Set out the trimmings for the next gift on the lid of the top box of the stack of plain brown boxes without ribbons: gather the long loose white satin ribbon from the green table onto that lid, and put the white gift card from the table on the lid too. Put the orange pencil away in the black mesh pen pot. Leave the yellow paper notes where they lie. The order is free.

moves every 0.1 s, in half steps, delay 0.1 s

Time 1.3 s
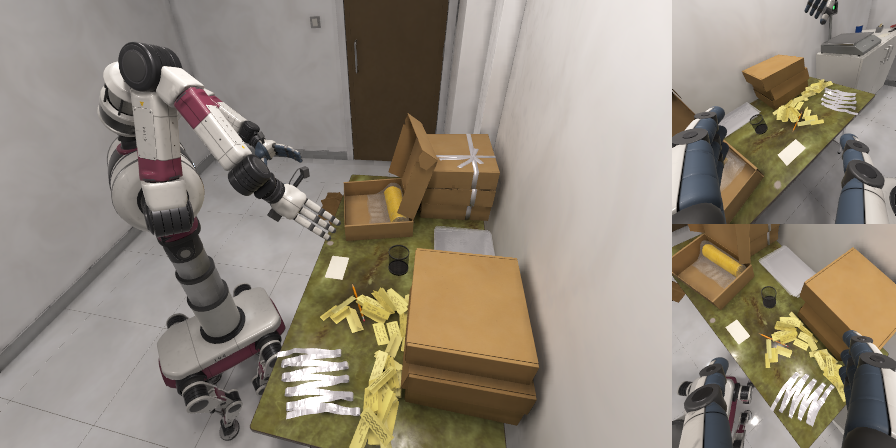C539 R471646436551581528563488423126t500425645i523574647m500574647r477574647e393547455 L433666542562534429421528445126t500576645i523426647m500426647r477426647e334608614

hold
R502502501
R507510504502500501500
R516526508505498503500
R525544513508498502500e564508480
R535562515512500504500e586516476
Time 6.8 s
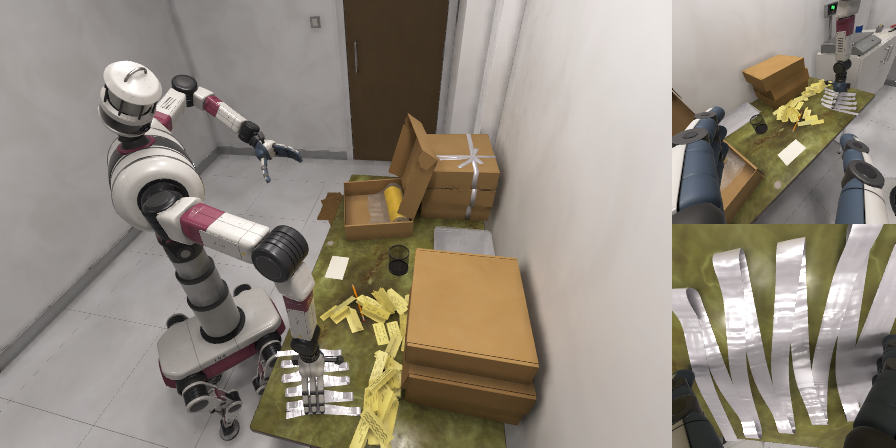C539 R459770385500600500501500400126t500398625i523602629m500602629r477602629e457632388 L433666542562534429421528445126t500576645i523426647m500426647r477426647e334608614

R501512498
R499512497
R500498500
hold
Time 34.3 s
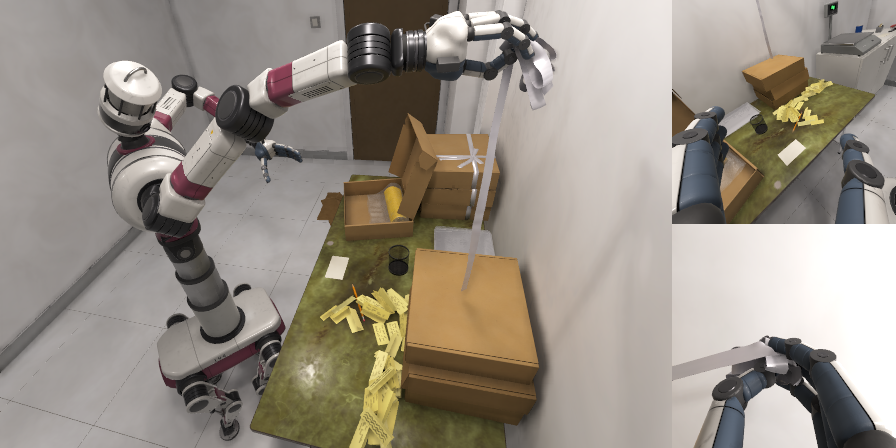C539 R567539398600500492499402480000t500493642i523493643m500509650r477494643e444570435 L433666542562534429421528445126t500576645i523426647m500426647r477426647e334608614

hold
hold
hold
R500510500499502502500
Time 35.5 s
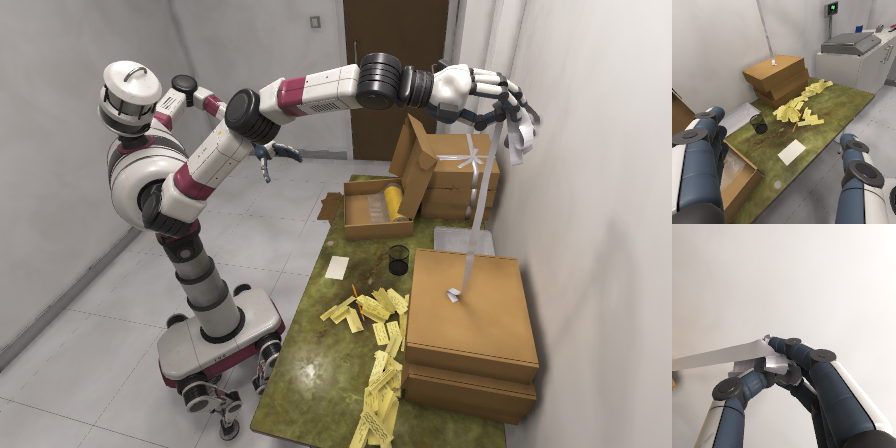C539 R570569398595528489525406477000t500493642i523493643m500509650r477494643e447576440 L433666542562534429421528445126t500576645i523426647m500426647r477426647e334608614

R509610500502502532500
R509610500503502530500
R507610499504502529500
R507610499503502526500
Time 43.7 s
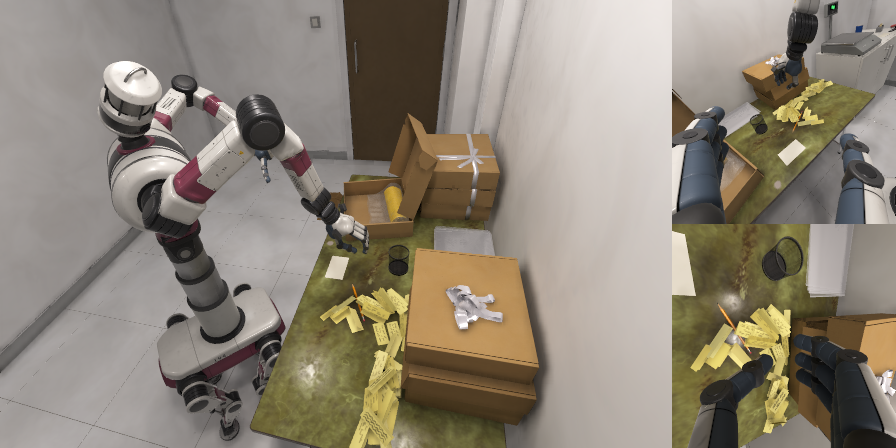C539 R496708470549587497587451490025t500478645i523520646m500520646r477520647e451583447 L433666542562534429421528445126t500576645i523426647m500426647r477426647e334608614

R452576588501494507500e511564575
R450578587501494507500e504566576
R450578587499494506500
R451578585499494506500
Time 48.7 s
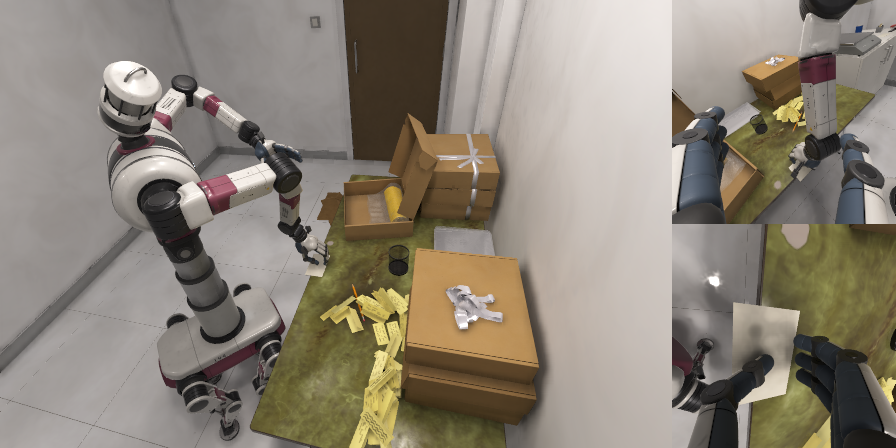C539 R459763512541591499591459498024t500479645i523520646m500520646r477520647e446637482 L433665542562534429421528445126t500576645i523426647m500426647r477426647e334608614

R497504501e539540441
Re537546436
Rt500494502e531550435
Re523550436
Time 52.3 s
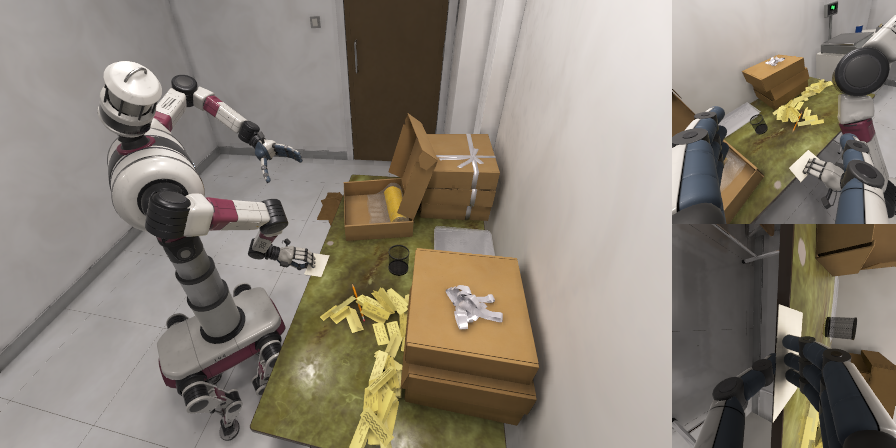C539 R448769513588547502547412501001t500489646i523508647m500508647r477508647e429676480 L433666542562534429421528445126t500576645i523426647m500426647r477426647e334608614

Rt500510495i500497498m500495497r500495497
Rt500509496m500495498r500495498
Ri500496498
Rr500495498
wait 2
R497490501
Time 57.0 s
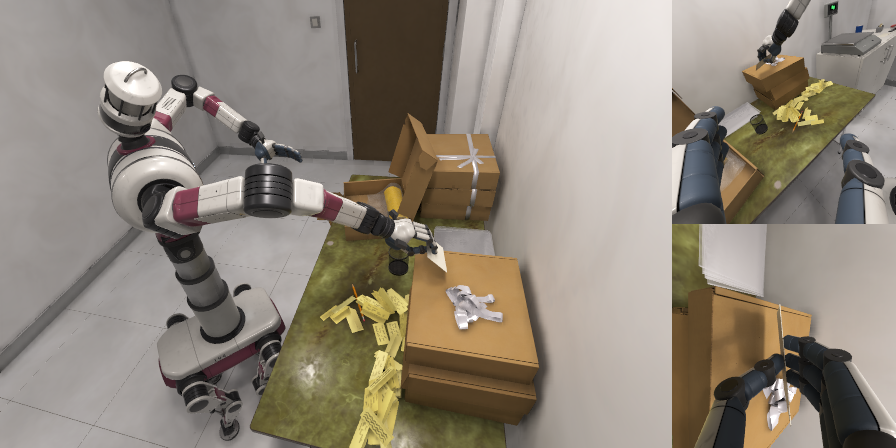C539 R556686437582558504558418504000t500492644i523507646m500507646r477506646e457601400 L433666542562534429421528445126t500576645i523426647m500426647r477426647e334608614

R530546495
R512532499
R502518501
hold
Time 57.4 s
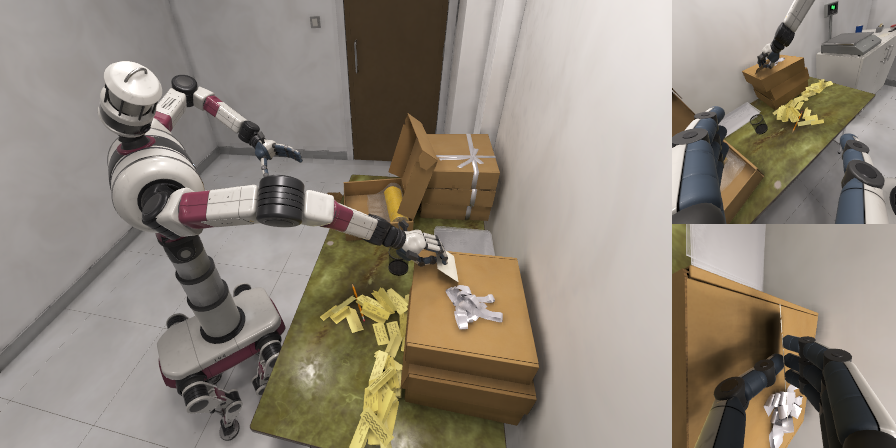C539 R560693436582557504557418504000t500492644i523507646m500507646r477506646e460608403 L433665542562534429421528445126t500576645i523426647m500426647r477426647e334608614

hold
hold
hold
R500500500502500501500t500504499i500496499m500496499r500497499
Rt500501500i500499500m500499500r500499500
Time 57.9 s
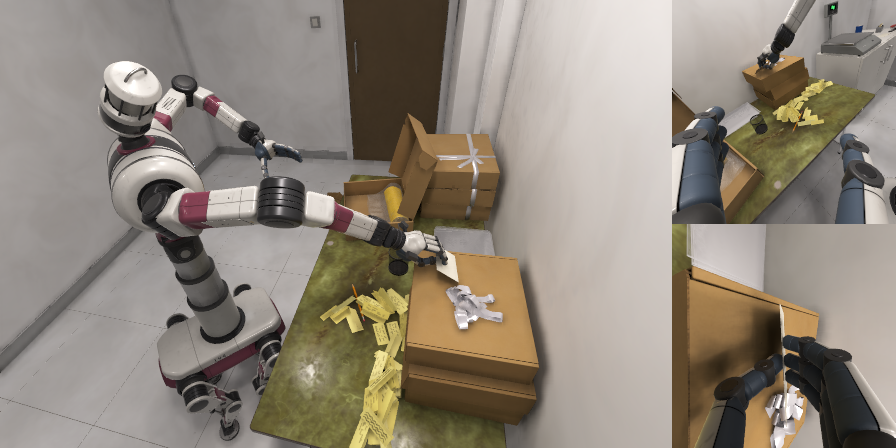C539 R560693436582557504557418503000t500492644i523507646m500507646r477506646e460608402 L433666542562534429421528445126t500576645i523426647m500426647r477426647e334608614

R500500500502500501500t500499500i500501500m500501500r500501500
Rt500498500i500502500m500502500r500502500
Rt500497500i500503500m500503500r500503500
Rt500496500i500504500m500505500r500505500
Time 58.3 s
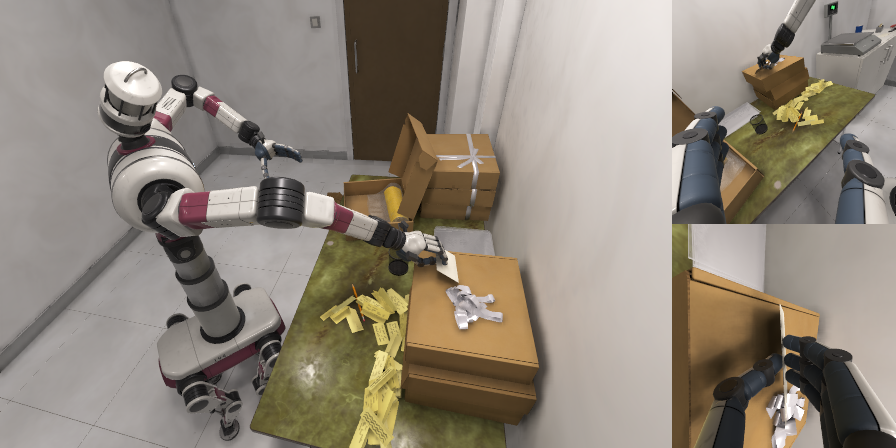C539 R560693436582558505558418503000t500490645i523509646m500508647r477508647e460608402 L433666542562534429421528445126t500576645i523426647m500426647r477426647e334608614

Rt500494500i500506500m500507500r500507500
R497498501t500496500i500504500m500504500r500505500
R491494500t500489500i500511500m500511500r500511500
R480486499t500488500i500511500m500511500r500511500
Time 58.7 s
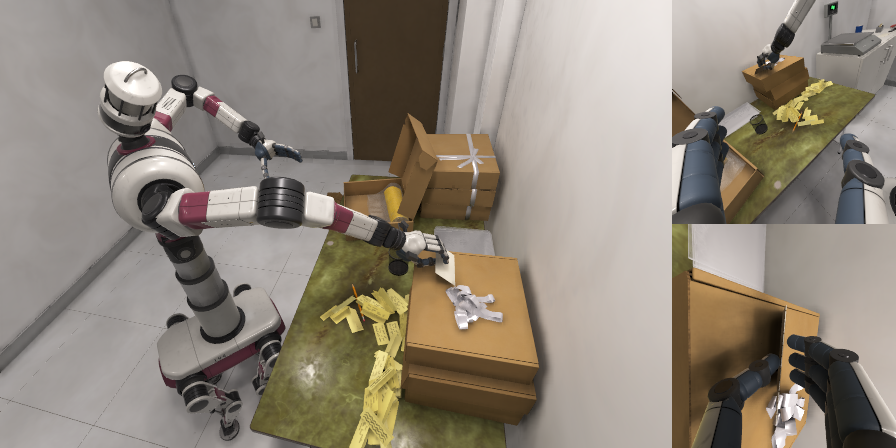C539 R559692436582558505558418503014t500484645i523516646m500516647r477516647e460607401 L433666542562534429421528445126t500576645i523426647m500426647r477426647e334608614

R468476497499500502500r500509500
R456466498500500504500i500505500m500505500r500505500e480456481
R441452497499500515500
R432442497499500524500
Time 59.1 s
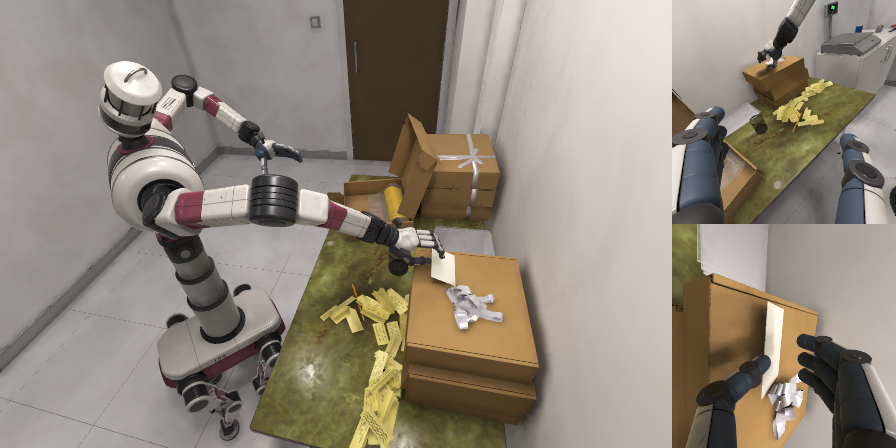C539 R550686436579561505561421503033t500474645i523524646m500525647r477524647e455598398 L433666542562534429421528445126t500576645i523426647m500426647r477426647e334608614

R433440495498500526500
R442448495497502523500
R460464495498502517500e469424554
R477478497499502511500e478450547
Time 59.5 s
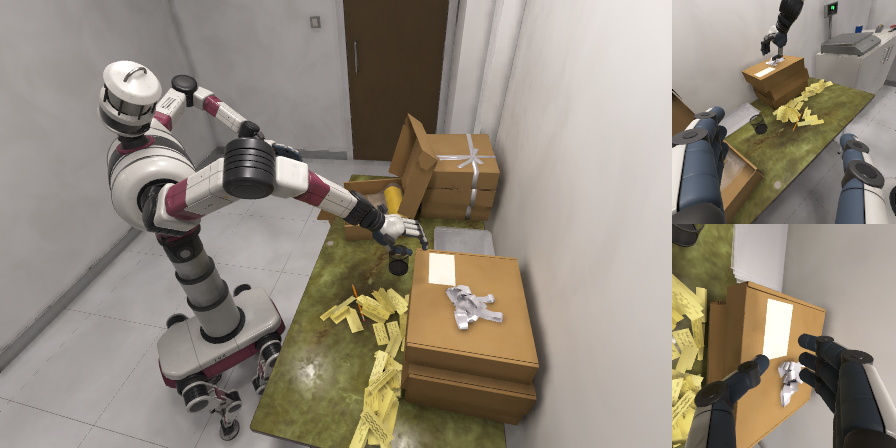C539 R538676435569572504572431504034t500474645i523525646m500525647r477525647e447579404 L433665542562534429421528445126t500576645i523426647m500426647r477426647e334608614

R492490498499500506500e490476529
hold
R500500500
hold
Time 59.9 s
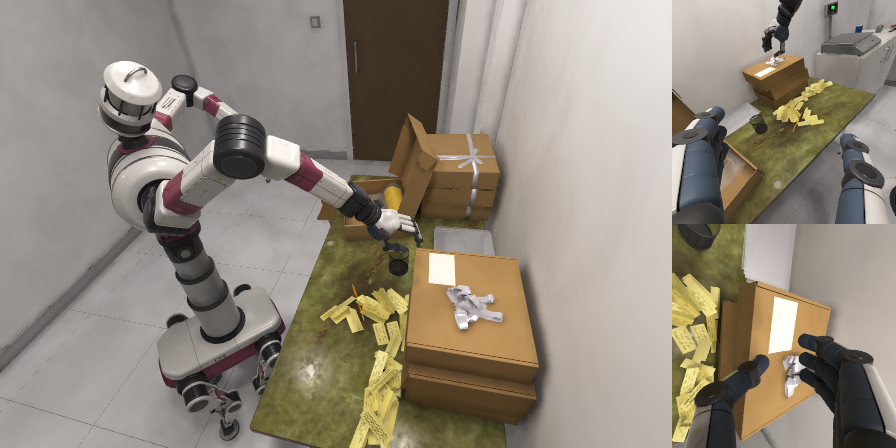C539 R536674435567575504574433504034t500474645i523525646m500525647r477525647e445576407 L433666542562534429421528445126t500576645i523426647m500426647r477426647e334608614

Rt500499500i500501500m500501500r500501500
Rt500491503i500514503m500508502r500514503
Rt500475505i500539502m500525504r500534504
Rt500464503i500563490m500539502r500559492
Rt500461498i500555485m500539498r500560481
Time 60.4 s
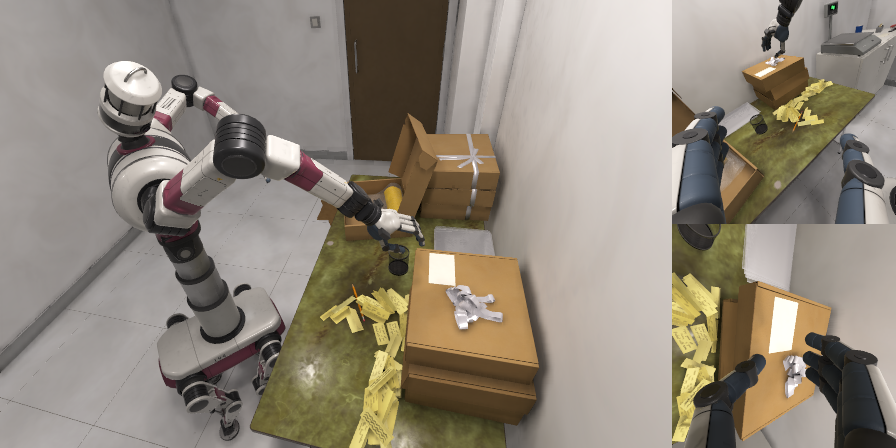C539 R536674435567575504574433504063t500460649i523550650m500541651r477548651e445576407 L433666542562534429421528445126t500576645i523426647m500426647r477426647e334608614

Ri500535485m500526496r500542481
Rt500483495i500515491m500512496r500519488
Rt500491497i500510492r500509493
hold
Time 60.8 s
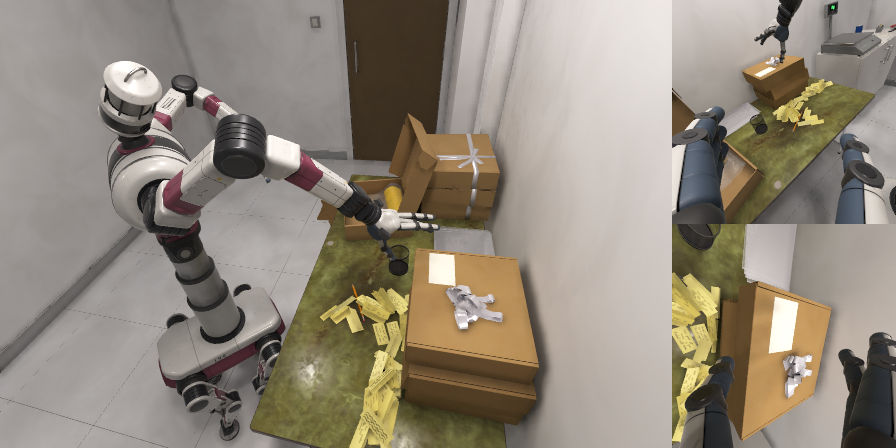C539 R536674435567575504574433504126t500427646i523597634m500573647r477600632e445576407 L433666542562534429421528445126t500576645i523426647m500426647r477426647e334608614

R499500502t500503499m500496500
R493502505t500511500m500488500
R483508512500498504500t500511500m500488500
R467516521501496507500t500510499m500489499
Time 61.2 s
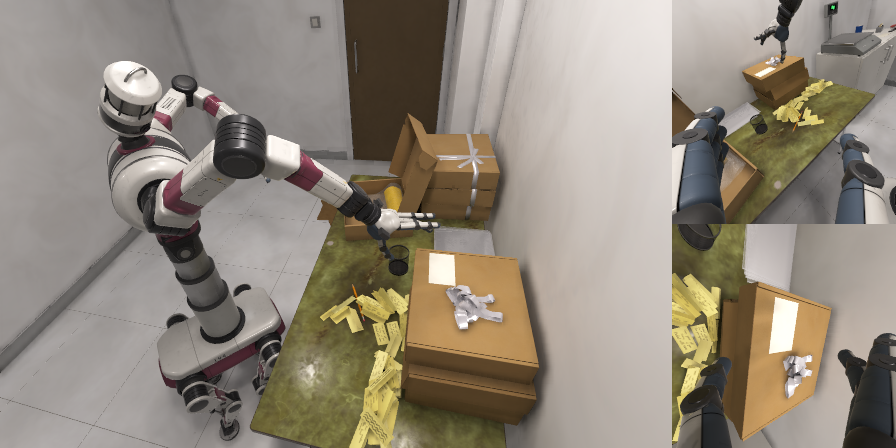C539 R535674435566575504575434504114t500433646i523599632m500565647r477603629e445575407 L433666542562534429421528445126t500576645i523426647m500426647r477426647e334608614

R453524532502496510500t500508499m500489499
R437532540501494512500t500506500m500489500
R427540546501492516500t500506500m500487500
R426546550501492516500t500506500m500487495
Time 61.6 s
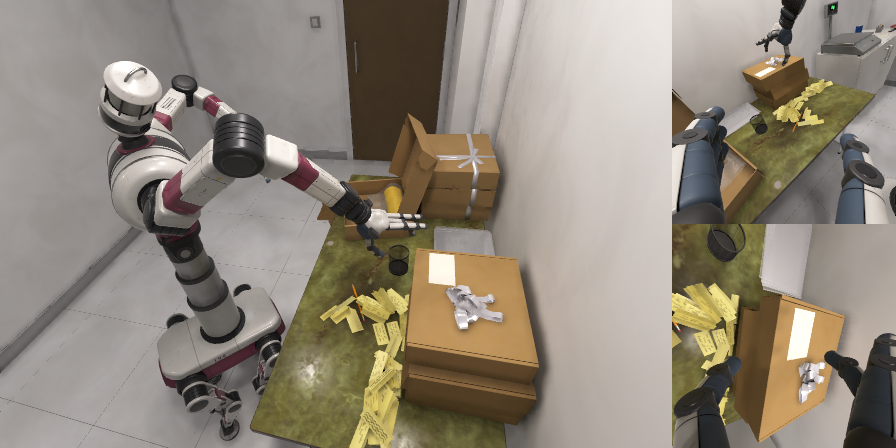C539 R524680443560580507579439507092t500442645i523599632m500551646r477603629e445575408 L433666542562534429421528445126t500576645i523426647m500426647r477426647e334608614

R427554551500492518500t500508500m500488491e513508522
R433562549500492518500t500509499m500487485e521516530
R438568547500492518500t500509499m500489489
R444576544500492518500t500509495m500490493
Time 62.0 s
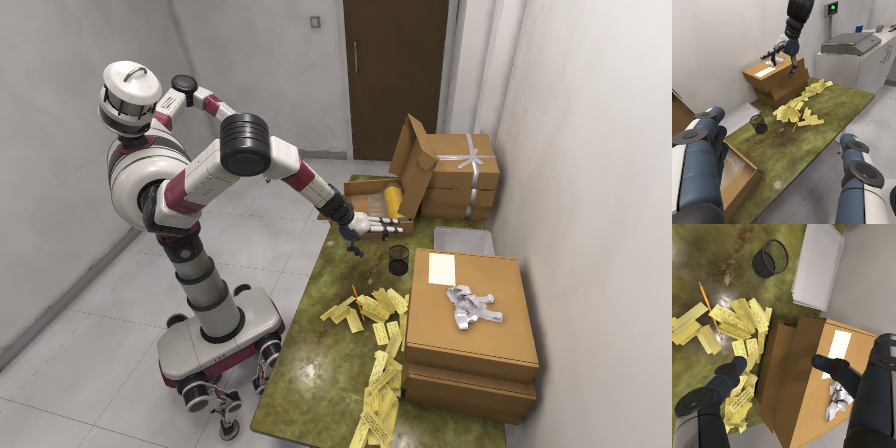C539 R509692453550586510586450511066t500450645i523600632m500533634r477603629e449579413 L433666542562534429421528445126t500576645i523426647m500426647r477426647e334608614

R451580540500494518500t500510492m500490498
R457586537498496517500t500510489m500489499
R462590535498496517500t500512488m500495500
R470594534498496517500t500510491m500495500e534560557
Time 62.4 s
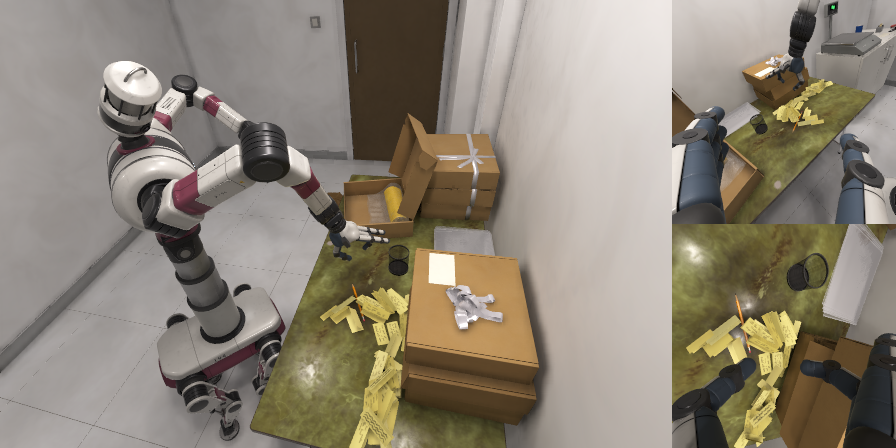C539 R498712463536593510591462515038t500465634i523600632m500520630r477603629e457590421 L433666542562534429421528445126t500576645i523426647m500426647r477426647e334608614

R476594530498496517500t500508495
R477596529496496516500t500506499m500498500
R478596527496498516500t500505500
R484592523495498518500t500507500
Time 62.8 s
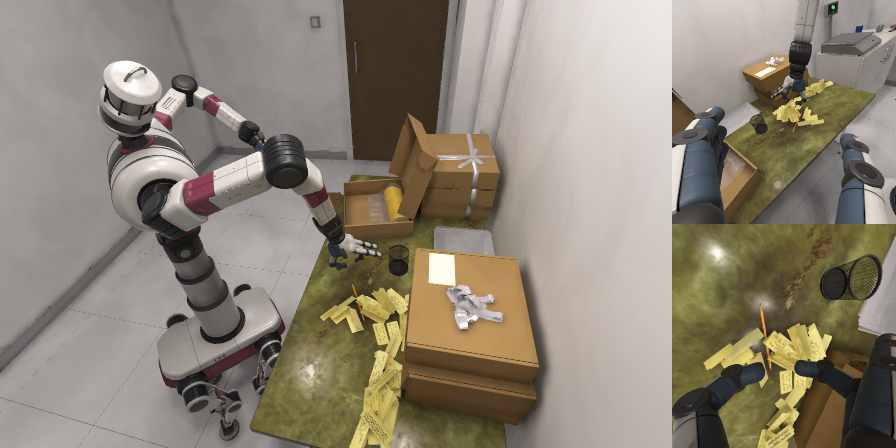C539 R492733469524597508595474518027t500473629i523600632m500518631r477603629e462604435 L433666542562534429421528445126t500576645i523426647m500426647r477426647e334608614

R492590521495498518500
R501586521495498518500t500505500
R505582516495500520500t500500499m500498499
R510574507494500521500t500501499i500500499m500494498r500496503
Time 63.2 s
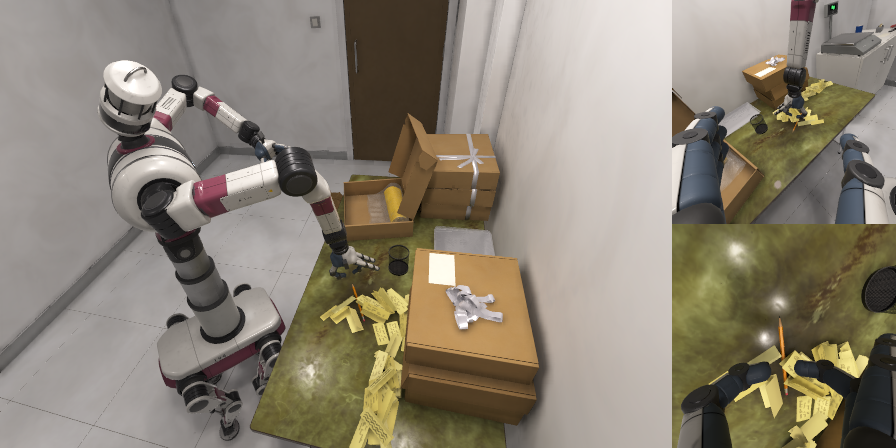C539 R491750473513599505597487520022t500478629i523600632m500518631r477603629e465623440 L433666542562534429421528445126t500576645i523426647m500426647r477426647e334608614

R511562505495498520500t500500499i500503498m500499500r500499500
R509544504496498513500t500503500i500502498m500497499r500498501
R505526503498500508500t500502501m500503501r500503498
R502512501i500504496r500502499
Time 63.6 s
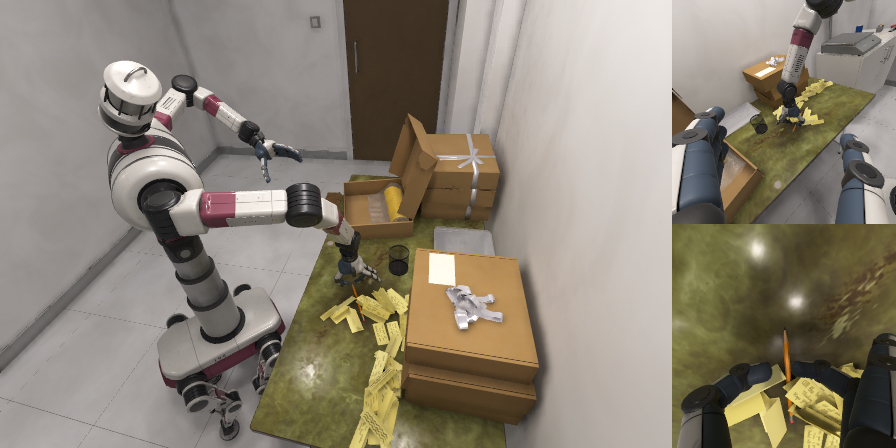C539 R493762473499600500598500520018t500480628i523599633m500515630r477601630e465639437 L433666542562534429421528445126t500576645i523426647m500426647r477426647e334608614

Ri500504496r500502499
Ri500503498
hold
Ri500504496
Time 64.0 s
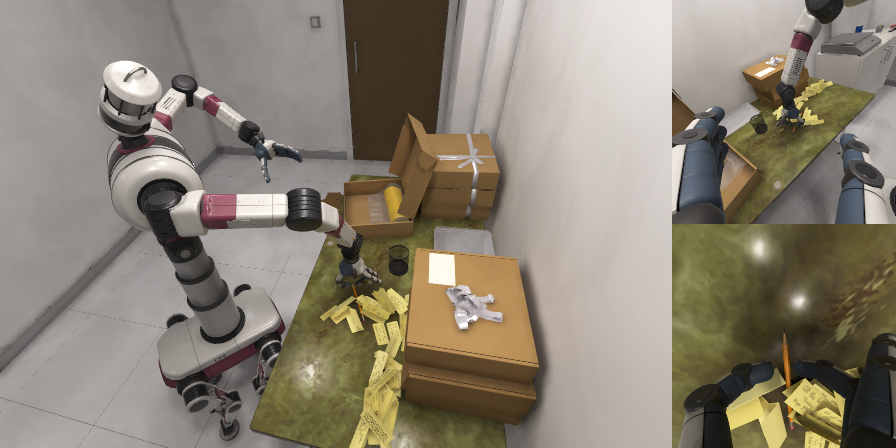C539 R493762473499600501598500520020t500480629i523600632m500517630r477603629e465639437 L433666542562534429421528445126t500576645i523426647m500426647r477426647e334608614

R501502498
R501508498498500499500i500502498
R504516497
R504520496
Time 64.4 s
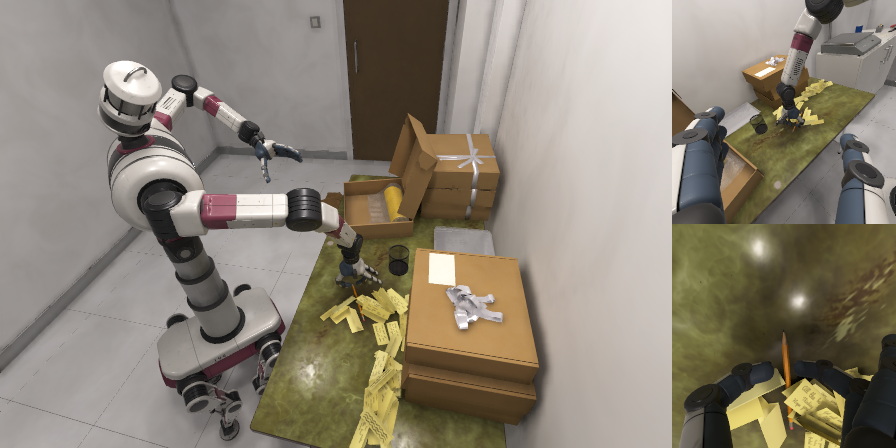C539 R493764473500600500598500520020t500480629i523603629m500518630r477602630e465641437 L433666542562534429421528445126t500576645i523426647m500426647r477426647e334608614

R504522496
R501522498
R500516500
R500510500
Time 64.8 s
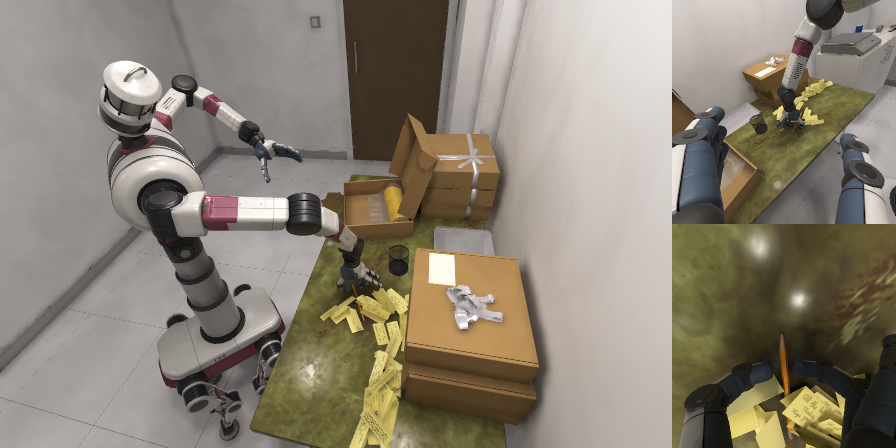C539 R494768472500600500598500520020t500480629i523603629m500518630r477602630e464645438 L433666542562534429421528445126t500576645i523426647m500426647r477426647e334608614

hold
hold
hold
R500502500
R500508500
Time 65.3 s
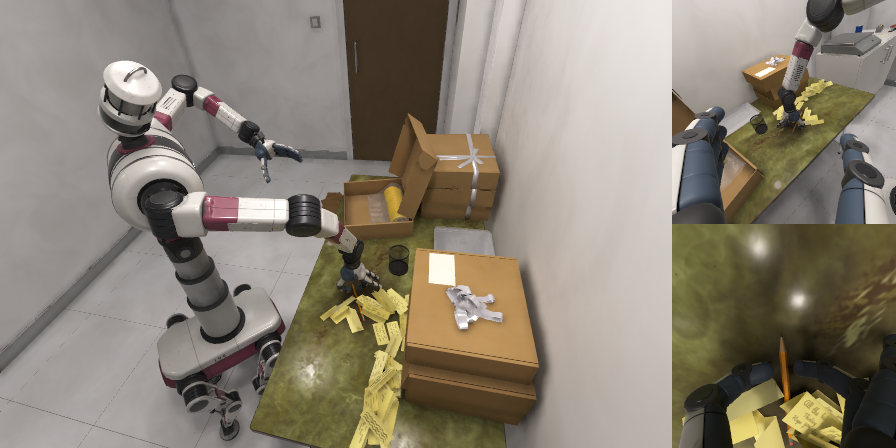C539 R494769472500600500598500520020t500480629i523603629m500518630r477602630e464645438 L433666542562534429421528445126t500576645i523426647m500426647r477426647e334608614

R500512500
R500512500498502499500
R500500500500500500500
Rm500501501
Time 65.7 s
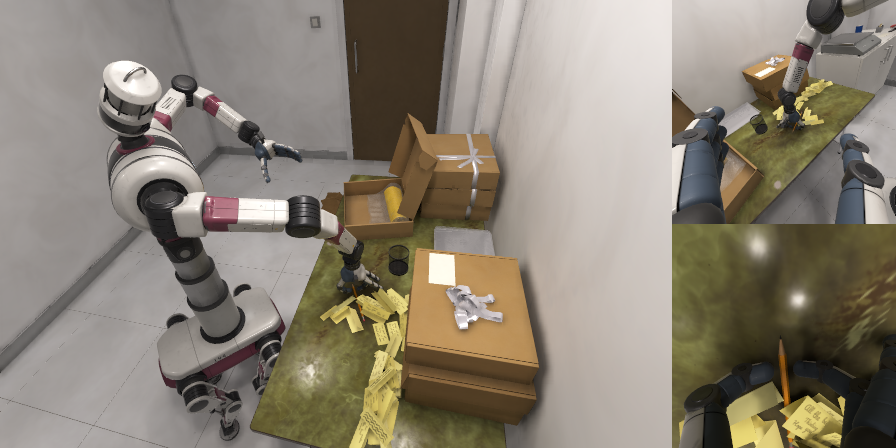C539 R494770472500600500598500520019t500481629i523603629m500517630r477602630e463647439 L433665542562534429421528445126t500576645i523426647m500426647r477426647e334608614

R500500500500500500500
hold
hold
hold
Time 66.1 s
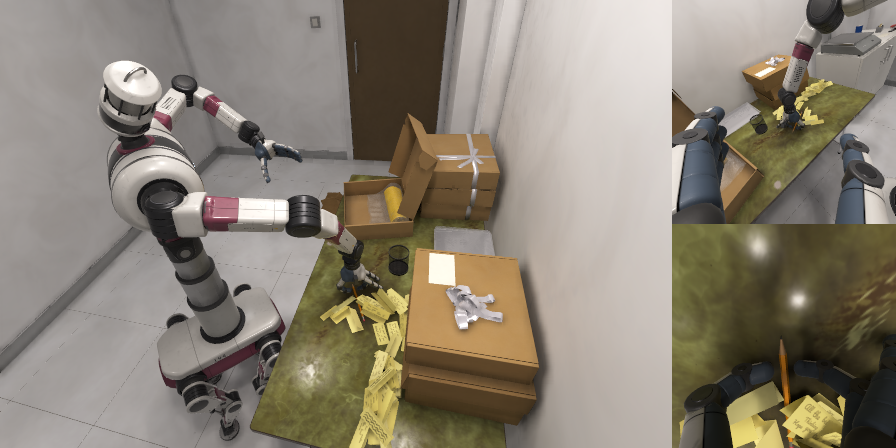C539 R494770473500600500598500520020t500481629i523603629m500518630r477602630e463646439 L433666542562534429421528445126t500576645i523426647m500426647r477426647e334608614

Rt500501500m500499500
Rt500505500m500495500
hold
R500502500t500504500m500495500
Rt500503500m500495500
Rt500503500m500495500
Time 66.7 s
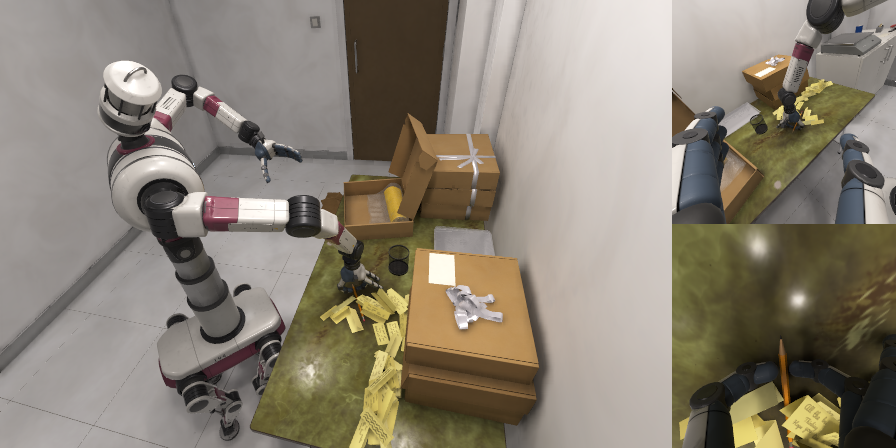C539 R494770473500600500598500520009t500485629i523603629m500512630r477602630e463646439 L433665542562534429421528445126t500576645i523426647m500426647r477426647e334608614

Rt500503500m500495500
Rt500504500m500495500
Rt500504500m500495500
Rt500500499i500499501m500498499
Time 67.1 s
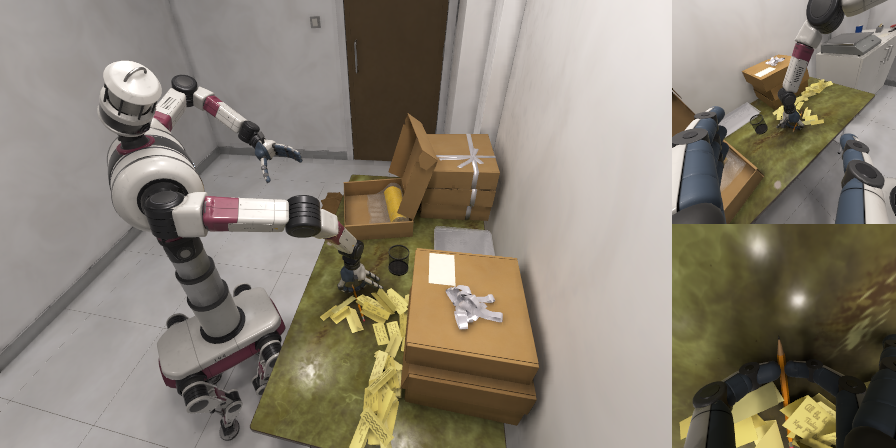C539 R494770473500600500598500520002t500488629i523603629m500508631r477602630e463646439 L433666542562534429421528445126t500576645i523426647m500426647r477426647e334608614

Rt500501498i500495504m500496497r500498502
Ri500494505r500495504
R500502500t500504498i500494505m500495497r500494505
Ri500494505r500494505
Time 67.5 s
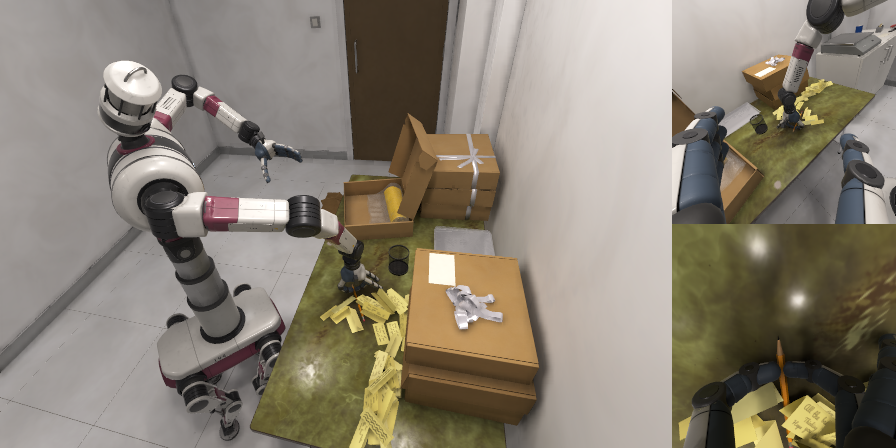C539 R494770473501600500598499520001t500488628i523600632m500507630r477600632e463646439 L433666542562534429421528445126t500576645i523426647m500426647r477426647e334608614

Ri500494505r500494505
Ri500494505m500495498r500494505
Ri500494505r500492506
hold
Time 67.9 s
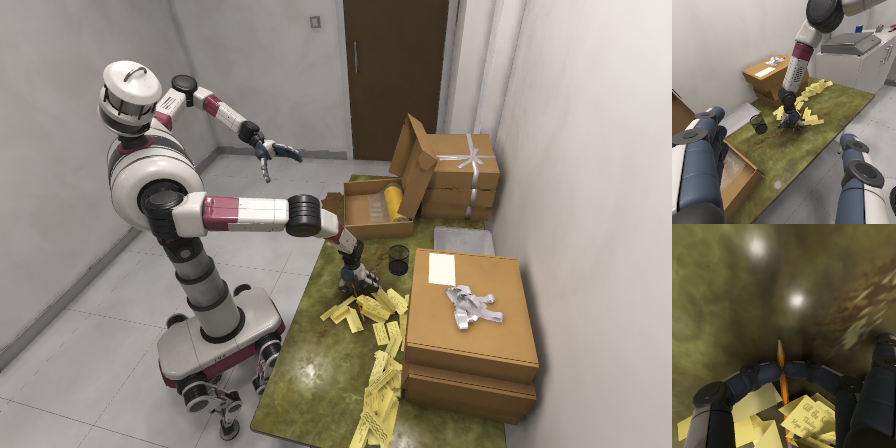C539 R494770473501600500598499520001t500488628i523598633m500507630r477598634e463646439 L433666542562534429421528445126t500576645i523426647m500426647r477426647e334608614

R498500499i500494505m500494497r500492506
R499494502i500493505r500493505
R499492511i500492506
R495492524r500494504
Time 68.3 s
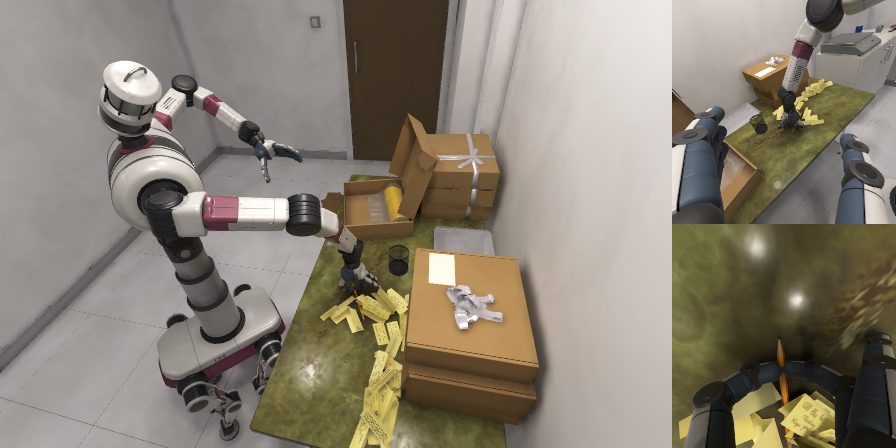C539 R494769474501600500598499520001t500488628i523592638m500507630r477593637e464645439 L433666542562534429421528445126t500576645i523426647m500426647r477426647e334608614

R489494539r500494504
R485496553r500494504
R484498563
R483498570
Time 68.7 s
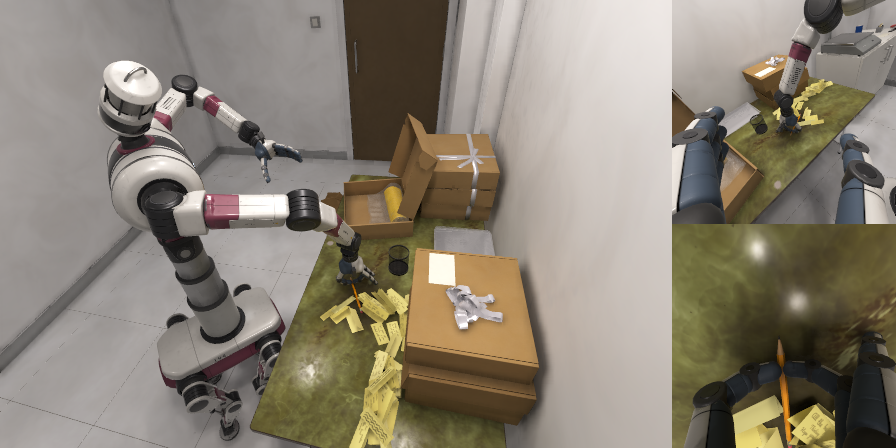C539 R492768484500600500598500520001t500488628i523590640m500507630r477588641e462646447 L433666542562534429421528445126t500576645i523426647m500426647r477426647e334608614

R486486569503504499500
R487466565506508496500
R496434547515516492500e510432503
R503402521524526488500e517386484
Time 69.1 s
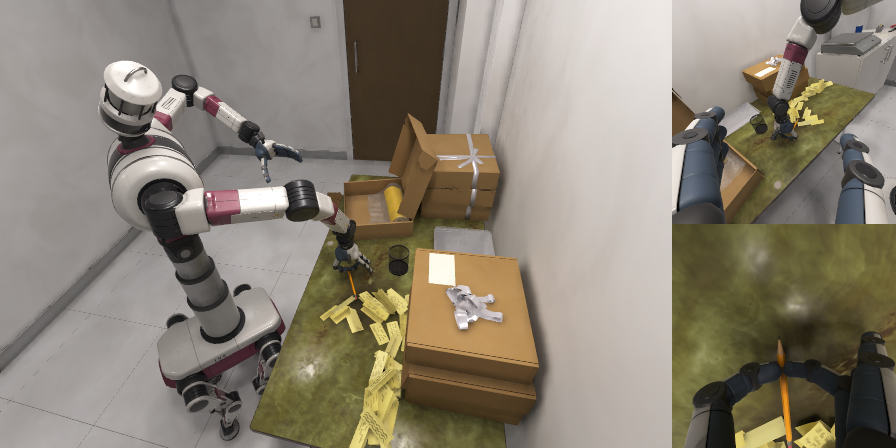C539 R489760497504600505599496513001t500488628i523589640m500507630r477586642e461639453 L433666542562534429421528445126t500576645i523426647m500426647r477426647e334608614

R515384505533534483500e508358484
R525386499538540481500
R532394498540544482500
R541398498540546482500
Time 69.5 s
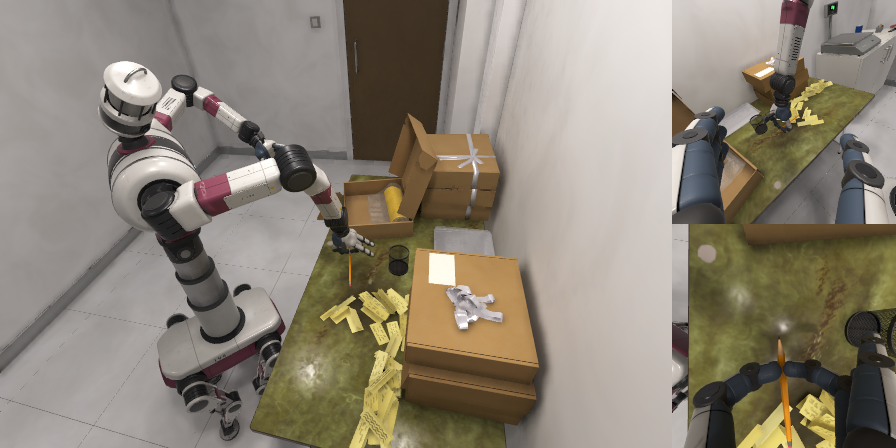C539 R494737498521594528597483483001t500488628i523589640m500507630r477586642e458610458 L433665542562534429421528445126t500576645i523426647m500426647r477426647e334608614

R555402501542548479500
R571410502543548477500
R587426506540546478500
R600442510538544479500e497506510
